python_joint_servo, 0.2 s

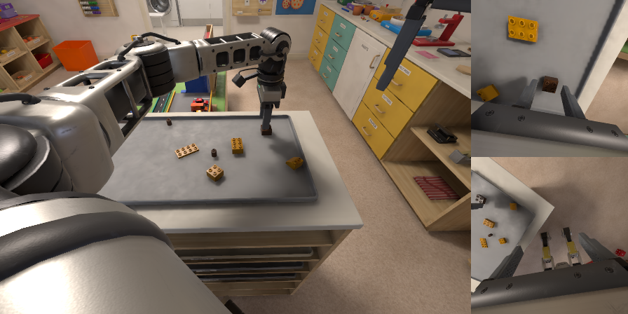R joints 125 10 -95 80 -56 97 -109, 404 8 317, 0 0 -100, 0 -100 0, 110. L joints 81 42 -81 65 -97 90 -26, 554 319 59, -1 0 -100, 74 67 0, 47. Torso joints 355. Base. Head 40 46. Camera 102 52 429, 53 45 -72, 64 -76 0
right.servo_j([2.181, 0.175, -1.653, 1.396, -0.984, 1.701, -1.906])
right.gripper.move(0.110)
left.servo_j([1.408, 0.739, -1.417, 1.130, -1.698, 1.564, -0.448])
left.gripper.move(0.047)
torso.move(0.355)
base.move(0.000, 0.000, 0.000)
head.move(0.701, 0.800)

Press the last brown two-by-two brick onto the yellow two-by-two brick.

left.servo_j([1.400, 0.695, -1.421, 1.066, -1.708, 1.542, -0.468])
head.move(0.698, 0.800)
